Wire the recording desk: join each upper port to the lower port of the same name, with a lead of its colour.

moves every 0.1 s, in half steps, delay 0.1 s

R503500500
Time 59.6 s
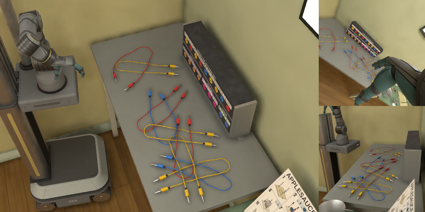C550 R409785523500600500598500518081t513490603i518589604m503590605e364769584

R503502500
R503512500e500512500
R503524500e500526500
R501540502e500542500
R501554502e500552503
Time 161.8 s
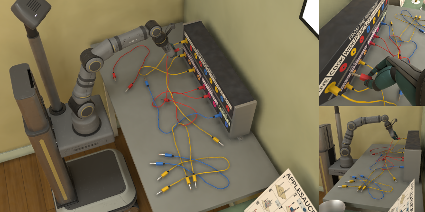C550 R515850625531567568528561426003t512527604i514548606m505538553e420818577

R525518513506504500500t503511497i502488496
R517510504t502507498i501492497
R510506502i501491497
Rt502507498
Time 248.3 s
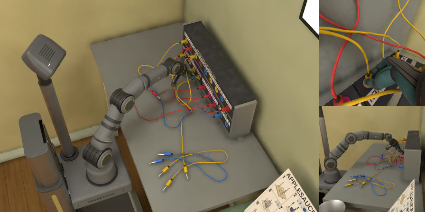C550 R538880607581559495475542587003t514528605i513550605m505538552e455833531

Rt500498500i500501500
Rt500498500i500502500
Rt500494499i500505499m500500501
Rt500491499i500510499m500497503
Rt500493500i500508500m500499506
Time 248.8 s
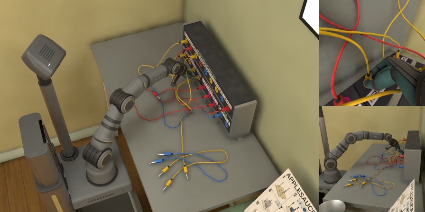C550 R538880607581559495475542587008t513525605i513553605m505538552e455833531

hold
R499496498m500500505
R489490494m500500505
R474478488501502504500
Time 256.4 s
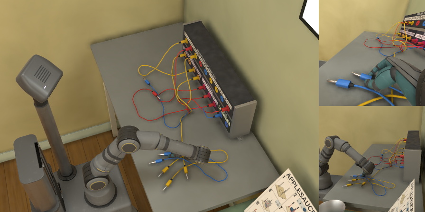C550 R505891502438578498497500600002t513529604i513550605m506537560e465827476

R502436499494524500500m500500497
R504412499490540501500
R514412504486558502500
R523428509483570504500m500500498
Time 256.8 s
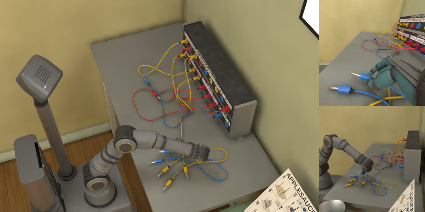C550 R505884502438578502506503600002t513529604i515550605m506537556e461824475

R533450514484578506500
R537464515482580507500
R541476517484582509500m500501498
R544482517484580512500
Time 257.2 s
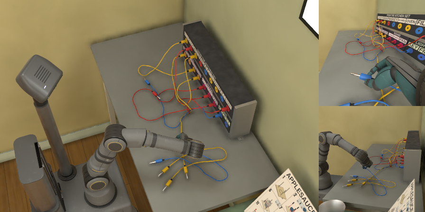C550 R509875504440578518542512590002t513529604i515550605m506537554e453819473

R545486519485582513500
R545488519486582515500
R544490520489582515500
R544492520490582516500t503514495
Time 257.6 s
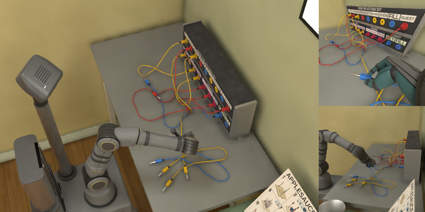C550 R516872507446576536574523563002t513529604i515550605m506538553e447817472

R544494520493580517500
R544494520494580518500
R544496520497580518500
R542496522499578517500
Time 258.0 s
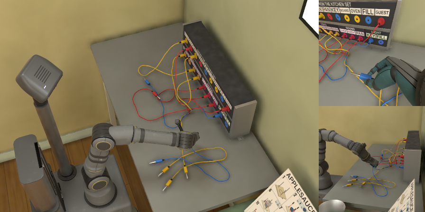C550 R523871511458574553591533526002t513529604i515550605m506538553e442815472

R541498520500576518500
R538498520502574517500
R538500520503572516500
R535500520505570515500
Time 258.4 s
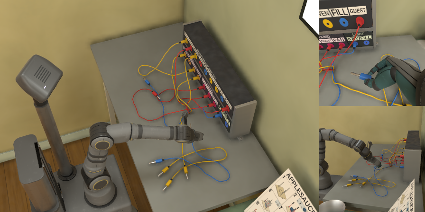C550 R530871515475571566590542489002t513529604i515550605m506538553e441815472

R535502520507568515500
R535502520507568515500t504514495
R538506520509568513500
R540508521509568513500
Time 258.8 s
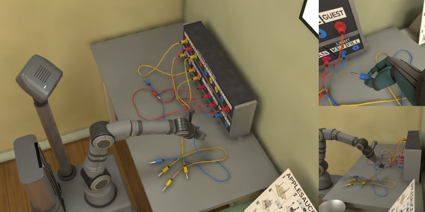C550 R536871518495568573577550460002t514529604i515550605m506538553e441815474

R542510524512568511500
R546516526512570511500
R553522528513570509500
R559528528513566509500
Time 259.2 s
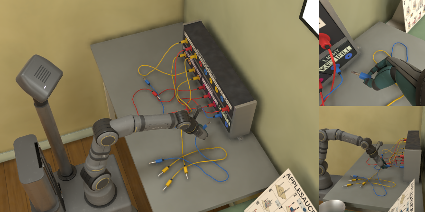C550 R543872521517564575555557439002t515529604i515550605m506538553e444817478

R555532527512554505500
R547530520510542505500e533528551
R534524515507528502500
R525516510504518502500
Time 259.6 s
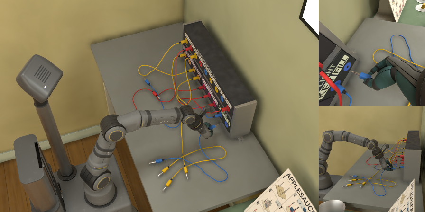C550 R552877525537561570532563429002t515529604i515550605m506538553e451821486

R515510505
R510506502
hold
hold
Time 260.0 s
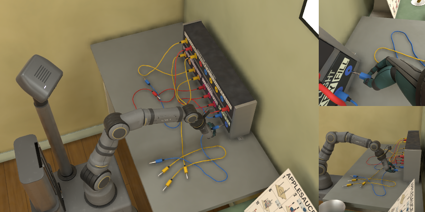C550 R555879527542560568526564428002t515529604i515550605m506538553e453823489

R502500499
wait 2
R502500499500502500500
R503500500500502503500
R507498502498502504500
R511498504
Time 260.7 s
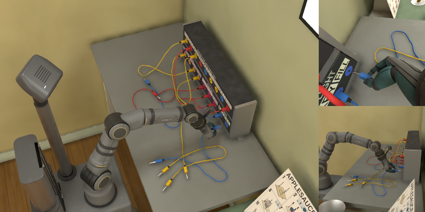C550 R555879527542560568525564428002t515529604i515550605m506538553e453823490

R515498505
R517500504
R517500504
R517500504
